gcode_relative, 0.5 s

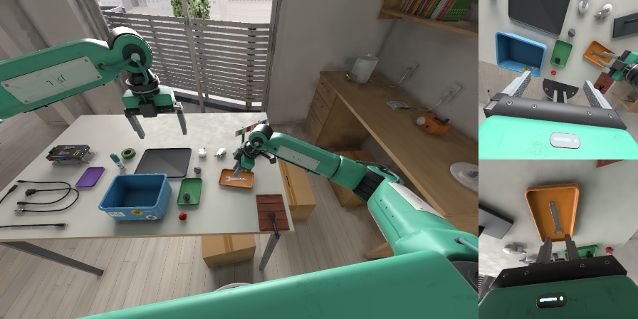R 595 -73 65, 8 42 -91, -98 18 0, 28. L 570 143 319, 0 0 -100, 0 -100 0, 110. Camera 135 -13 638, 67 -11 -73, -16 -99 0

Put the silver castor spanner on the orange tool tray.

T1 G91 G1 X0.7 Y-0.3 Z50.4
